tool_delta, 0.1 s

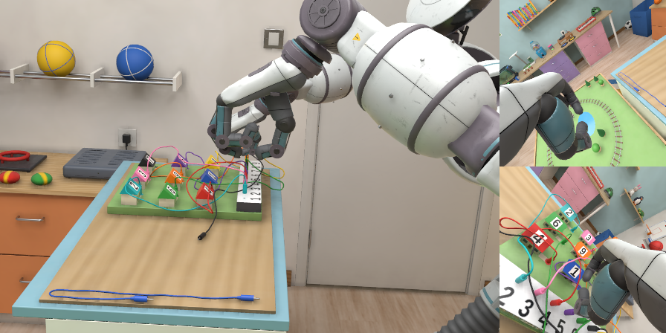R -13 534 1927, 0 95 30, -100 0 1, 5, tips 24 39 133, 27 76 134, 9 54 92. L 11 281 988, 0 100 0, 100 0 -9, 7, tips 24 -38 133, 26 -78 135, 8 -54 93. Base. Camera 688, 1 28 96, 100 -5 0

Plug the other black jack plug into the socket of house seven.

R553509486502518509502t500499501i500503501m500501501 L500501501500500500501t500500500i500500500m500500500 B500500500
